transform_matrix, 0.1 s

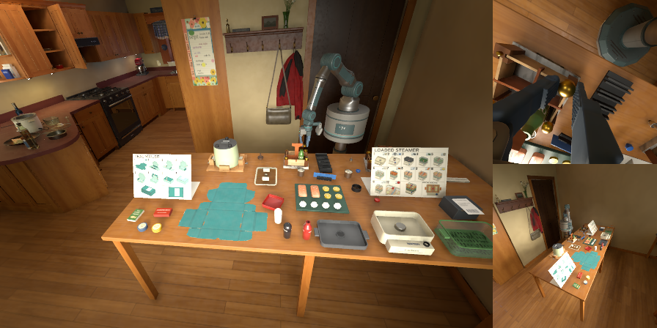R 457 -267 903, 0 1 -100, -41 91 1, 27. Base. Camera 2005 -75 1730, -76 -36 -55, -39 92 -7
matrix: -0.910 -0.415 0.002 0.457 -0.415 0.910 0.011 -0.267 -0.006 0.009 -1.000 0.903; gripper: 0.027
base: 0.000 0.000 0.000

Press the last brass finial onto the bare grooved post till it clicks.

matrix: -0.899 -0.438 -0.001 0.477 -0.438 0.899 0.002 -0.329 0.000 0.003 -1.000 0.905; gripper: 0.000
